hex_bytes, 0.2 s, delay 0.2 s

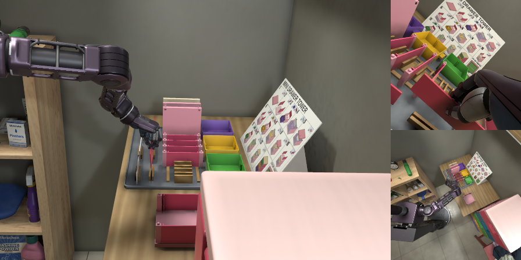R -110 628 1233, 14 99 1, 99 -14 6, 0, tips 13 32 105, 20 44 105, 6 44 106, -8 35 49, -18 34 44. Base. Camera 1525, 2 42 91, 100 -5 0

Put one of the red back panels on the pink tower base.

5EA9177CD8217DF7FBFFF800800800800800800800800800800800800800800800800800800
